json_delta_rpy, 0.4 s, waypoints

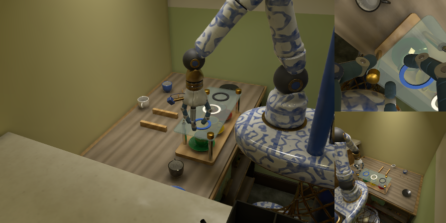R 349 164 203, -1 1 -100, 25 -97 -1, 44, tips 0 -30 147, 26 15 147, -26 15 147. Base. Camera -21 1014 839, 42 -74 -53, -89 -46 -7

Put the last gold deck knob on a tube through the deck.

{"arm": {"position": {"x": 21.9, "y": 2.5, "z": -12.0}, "rotation": {"roll": 0.0, "pitch": -0.3, "yaw": 0.0}, "thumb": {"thumb_x": 0.0, "thumb_y": 0.1, "thumb_z": 0.0}, "index": {"index_x": 0.2, "index_y": -0.2, "index_z": 0.3}, "middle": {"middle_x": 0.4, "middle_y": -0.1, "middle_z": -0.1}}, "base": {"forward": 0.2, "left": 0.0, "turn_left": 0.0}}
